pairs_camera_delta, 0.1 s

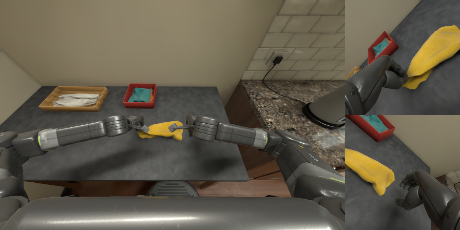R 86 76 580, 0 61 80, -2 -80 61, 34, tips 15 22 124, 21 72 125, 4 71 125, -13 72 121, -27 74 109. L -172 77 634, 0 61 80, -17 78 -60, 0, tips 14 -39 124, 21 -50 126, 2 -49 126, -13 -47 122, -28 -49 109. Base. Head 0 53. Camera 593, 0 -60 -80

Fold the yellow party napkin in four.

R: position x=-19 y=+8 z=+8 rotation rx=+0.0 ry=+0.6 rz=+0.8 grip=-1 thumb thumb_x=+0 thumb_y=+0 thumb_z=+0 index index_x=+0 index_y=+0 index_z=+0 middle middle_x=+0 middle_y=+0 middle_z=+0 ring ring_x=+0 ring_y=+0 ring_z=+0 little little_x=+0 little_y=+0 little_z=+0 | L: position x=+0 y=+0 z=+0 rotation rx=+0.0 ry=-0.1 rz=+0.0 grip=+1 thumb thumb_x=+6 thumb_y=-35 thumb_z=-18 index index_x=-2 index_y=+22 index_z=-11 middle middle_x=+3 middle_y=+11 middle_z=-6 ring ring_x=+0 ring_y=-1 ring_z=+0 little little_x=+0 little_y=+0 little_z=+0 | base forward=+0 left=+0 turn_left=+0.0
